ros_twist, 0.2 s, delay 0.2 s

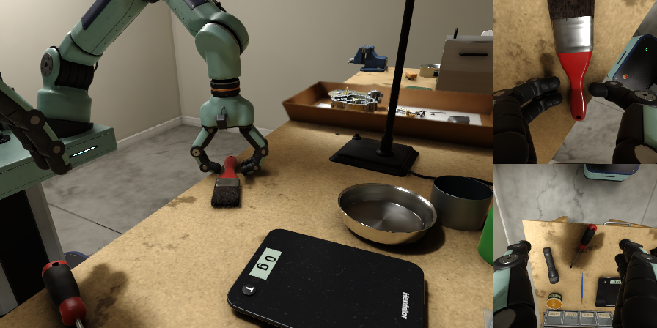R 675 -308 181, 0 0 -100, 0 100 0, 152, tips 0 -92 177, 15 90 178, -15 90 178. L 691 153 3, 2 1 -100, -88 -48 -2, 44, tips 0 34 159, 15 -32 160, -15 -32 160. Camera 1066 -420 337, -46 78 -42, 87 50 -2

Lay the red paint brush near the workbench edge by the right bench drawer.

right_twist: {linear: {x: 0.000, y: 0.000, z: 0.000}, angular: {x: 0.00, y: 0.00, z: 0.00}}
right_gripper: {position: 0.152}
right_thumb: {thumb_x: 0.000, thumb_y: 0.000, thumb_z: 0.000}
right_index: {index_x: 0.000, index_y: 0.000, index_z: 0.000}
right_middle: {middle_x: 0.000, middle_y: 0.000, middle_z: 0.000}
left_twist: {linear: {x: 0.000, y: 0.000, z: -0.005}, angular: {x: 0.00, y: 0.00, z: 0.00}}
left_gripper: {position: 0.033}
left_thumb: {thumb_x: 0.000, thumb_y: -0.015, thumb_z: 0.000}
left_index: {index_x: 0.000, index_y: 0.015, index_z: 0.000}
left_middle: {middle_x: 0.000, middle_y: 0.015, middle_z: 0.000}
